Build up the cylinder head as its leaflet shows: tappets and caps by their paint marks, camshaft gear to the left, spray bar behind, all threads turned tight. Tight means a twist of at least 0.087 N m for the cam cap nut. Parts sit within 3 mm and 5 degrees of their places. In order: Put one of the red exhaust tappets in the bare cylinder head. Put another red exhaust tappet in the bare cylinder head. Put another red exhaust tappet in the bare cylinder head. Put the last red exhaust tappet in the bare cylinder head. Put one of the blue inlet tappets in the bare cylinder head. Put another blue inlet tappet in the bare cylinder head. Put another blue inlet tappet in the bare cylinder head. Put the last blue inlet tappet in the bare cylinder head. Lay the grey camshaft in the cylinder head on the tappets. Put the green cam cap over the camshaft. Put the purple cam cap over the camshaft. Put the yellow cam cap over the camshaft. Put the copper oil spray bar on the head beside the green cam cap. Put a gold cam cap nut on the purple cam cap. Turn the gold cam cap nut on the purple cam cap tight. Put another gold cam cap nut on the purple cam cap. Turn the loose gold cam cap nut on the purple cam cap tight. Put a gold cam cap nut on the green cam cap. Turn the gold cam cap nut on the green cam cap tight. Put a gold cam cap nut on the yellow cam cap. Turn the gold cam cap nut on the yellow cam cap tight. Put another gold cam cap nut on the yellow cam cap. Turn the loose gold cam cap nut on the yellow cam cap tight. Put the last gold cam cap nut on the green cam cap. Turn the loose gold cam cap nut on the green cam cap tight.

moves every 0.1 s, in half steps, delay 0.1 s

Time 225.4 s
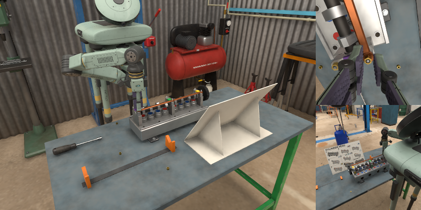C528 R475619471500600500525500403014e393577503

R500500500500396500500e502530479
R500500500500382502500e501506494
R500500500500380502500e500494502
R500500500500380500500e500502500
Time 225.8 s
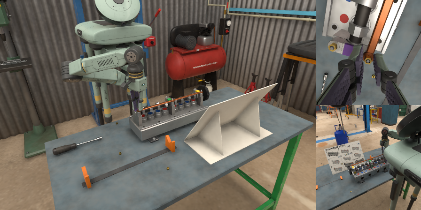C528 R475619471500600500581500441014e393583500

R500500500500380500500e500502500
R500500500500380500500e500500500
R500500500500380500500e500504498
R500500500500380500500e500504498
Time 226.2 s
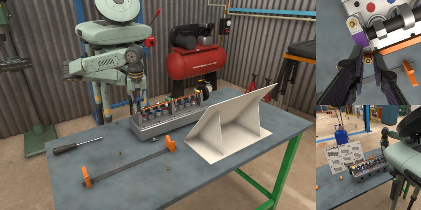C528 R475619471500600500597500523014e393583500

R500500500500382500500e500498502
R500500500500380502500e502500498
R500500500500380502500e501504496
R500500500500380500500e500498500
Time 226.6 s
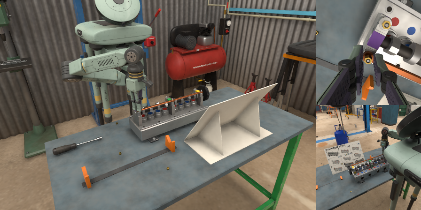C528 R475619471500600500546500589014e393583499

R500500500500380500500e498490509
R498500500500380500500e499496504
R500500500500380500500e500504498
R500500500500380500500e500500500
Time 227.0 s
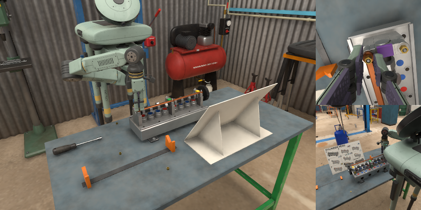C528 R475619471500600500463500593014e393583500

R500500500500380502500e502498500
R500500500500380502500e502502498
R500500500500380500500e500500500
R500500500500382500500e498500500
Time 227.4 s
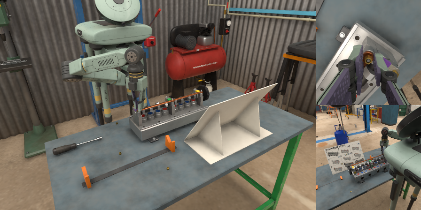C528 R475619471500600500405500532014e393583499

R500500500500382500500e501506496
R500500500500394500500e500498502
R498500498500414502500e500500500
R498500498500448502500
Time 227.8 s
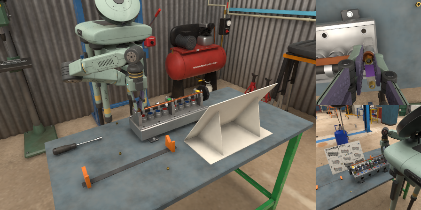C528 R475619471500600500412500453014e393583499

hold
R500500500500496500500
hold
R500500500500500500492
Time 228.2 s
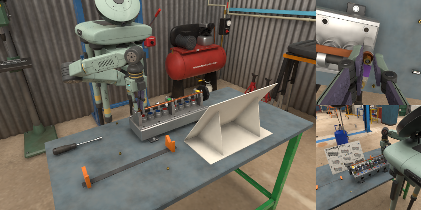C528 R475619471500600500425500434014e393584499

hold
hold
hold
hold
